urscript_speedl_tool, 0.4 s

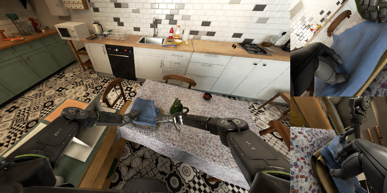R 109 708 398, -27 89 36, -96 -29 0, 23, tips 13 22 105, 18 58 105, 3 57 105, -10 57 103, -23 59 92. L -54 710 445, 17 95 26, -53 31 -79, 24, tips 13 -20 105, 18 -56 106, 3 -57 105, -11 -58 102, -23 -59 92. Base. Head 3 46. Camera 728, 0 72 69, 100 0 0

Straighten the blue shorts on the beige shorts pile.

speedl(in_tool([-0.013, -0.006, -0.040, 0.00, 0.00, 0.00]), a=5) # right
rq_move(135) # right
set_thumb([0.000, -0.024, 0.001]) # right
set_index([0.000, 0.022, 0.000]) # right
set_middle([-0.001, 0.023, 0.000]) # right
set_ring([0.000, 0.025, 0.000]) # right
set_little([0.000, 0.025, 0.000]) # right
speedl(in_tool([-0.001, -0.004, -0.016, 0.00, 0.00, 0.00]), a=5) # left
rq_move(119) # left
set_thumb([0.001, 0.026, -0.001]) # left
set_index([0.000, -0.027, 0.000]) # left
set_middle([0.000, -0.025, 0.000]) # left
set_ring([0.000, -0.025, 0.000]) # left
set_little([0.001, -0.024, 0.000]) # left
set_base([0.000, 0.000, 0.000])
set_head([0.00, 0.00])
